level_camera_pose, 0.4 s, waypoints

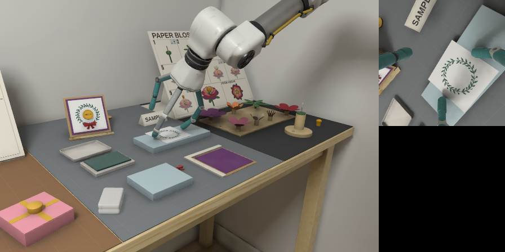R -57 281 822, -37 85 37, 60 53 -60, 102, tips 0 -57 200, 49 29 199, -50 29 199. Base. Camera 329, 1 33 94, 100 -4 0
R486570456463585537560553440102t500500500i500500500m500500500 B500500500

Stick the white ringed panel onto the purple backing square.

R486572456462585537560553440084t500509500i490494499m511493499
